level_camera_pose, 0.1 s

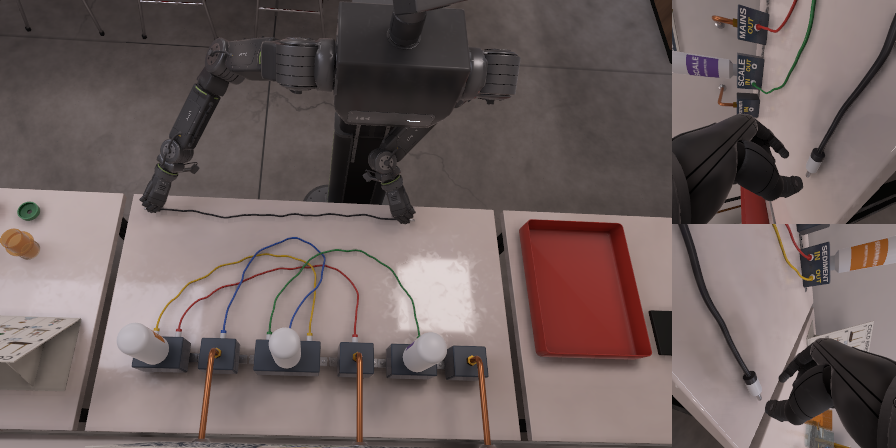R -476 1335 627, -62 79 1, -1 0 -100, 15, tips 12 20 105, 13 58 106, 5 37 63, -8 34 55, -17 33 50. L 297 1336 610, 62 79 -3, 4 0 100, 15, tips 12 -20 105, 13 -59 105, 5 -37 63, -8 -34 55, -18 -33 50. Base. Camera 1381, 5 92 39, 100 -6 0
R381834407438579501499500400015t500500500i500500500m500500500r500500500l500500500 L574834402562579497504500600015t500500500i500500500m500500500r500500500l500500500 B500500500

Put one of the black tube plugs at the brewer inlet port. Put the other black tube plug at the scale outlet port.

R381841406r500500499 L574841402561579497505500600015m500500499r500500499l501500500
